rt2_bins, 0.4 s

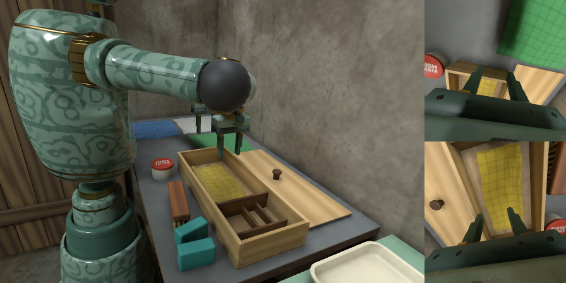R 415 -241 930, -1 0 -100, -100 1 1, 50. L 418 -33 932, 0 -1 -100, 100 -1 0, 50. Base. Camera 79 -863 1263, 37 84 -39, 92 -39 3

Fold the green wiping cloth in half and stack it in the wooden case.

0 151 170 128 128 128 128 140 151 170 129 128 127 129 140 128 128 128
